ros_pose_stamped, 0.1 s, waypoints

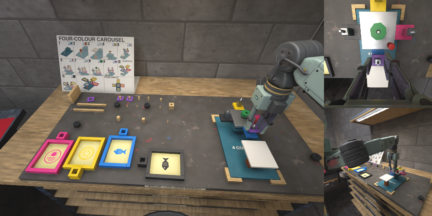R 610 -286 145, -1 0 -100, 2 -100 0, 31. Base. Camera 239 5 552, 73 5 -68, 7 -100 0
pose: {position: {x: 0.6103, y: -0.2861, z: 0.1450}, orientation: {x: -1.000, y: -0.009, z: 0.003, w: 0.000}}
gripper: {position: 0.0310}
base: {forward: 0.0000, left: 0.0000, turn_left: 0.000}

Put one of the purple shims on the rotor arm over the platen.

pose: {position: {x: 0.6105, y: -0.2856, z: 0.1292}, orientation: {x: -1.000, y: -0.009, z: 0.002, w: 0.000}}
gripper: {position: 0.0000}
base: {forward: -0.0003, left: -0.0001, turn_left: 0.000}
